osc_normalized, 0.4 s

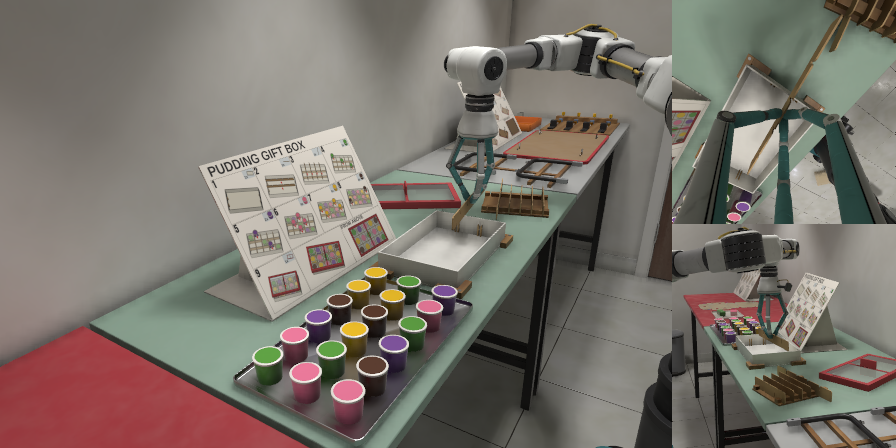R 474 -204 104, 2 -3 -100, -100 -2 -2, 0, tips 0 -9 198, 2 2 198, -6 3 198. Base. Camera 157 882 482, 50 -78 -37, -85 -52 -4

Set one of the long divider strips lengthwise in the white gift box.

[-0.051, 0.503, -0.027, -0.003, -0.023, -0.089, 0.93, 0.000, 0.000, 0.000, 0.000, 0.000, 0.000, 0.000, 0.000, 0.000, 0.000, 0.000, 0.000]
